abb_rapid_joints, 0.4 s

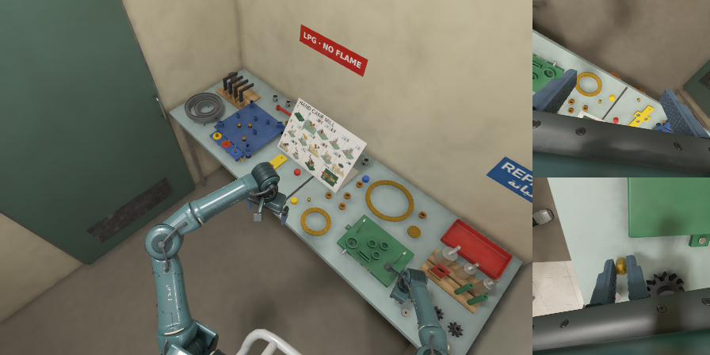R joints 85 28 -120 48 -70 64 -64, 598 -300 885, 0 0 -100, 99 -16 0, 15. L joints 135 31 -120 73 -54 98 -145, 503 221 1285, 0 0 -100, 0 100 0, 110. Torso joints 477. Base. Camera 114 1 2153, 49 27 -83, 46 -89 -2
T_ROB_R: MoveAbsJ [85.4,27.7,-120.2,47.6,-70.2,63.5,-64.4], vmax, fine, tool0;
T_ROB_R: g_MoveTo 14.9;
T_ROB_L: MoveAbsJ [134.9,31.3,-119.6,73.4,-53.7,98.2,-145.3], vmax, fine, tool0;
T_ROB_L: g_MoveTo 110.0;
Set_torso [477.2];
Set_base [0.0,0.0,0.0];

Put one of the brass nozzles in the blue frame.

T_ROB_R: MoveAbsJ [94.9,27.9,-120.1,58.5,-70.6,69.0,-75.6], vmax, fine, tool0;
T_ROB_R: g_MoveTo 9.5;
T_ROB_L: MoveAbsJ [134.9,31.4,-119.6,73.4,-53.7,98.2,-145.3], vmax, fine, tool0;
